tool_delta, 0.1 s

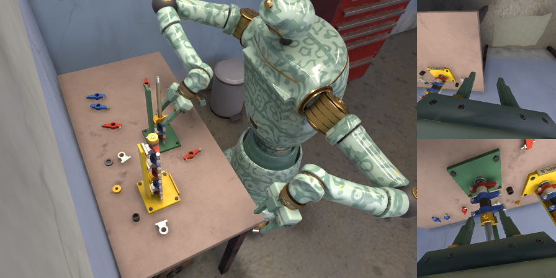R -96 879 762, -61 74 -28, 40 -2 -92, 55. L 224 839 352, -41 91 -11, 24 -1 -97, 48. Base. Camera 1018, 7 80 60, 100 -8 0

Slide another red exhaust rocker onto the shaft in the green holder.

R518505474497504496500 L500500500 B500500500
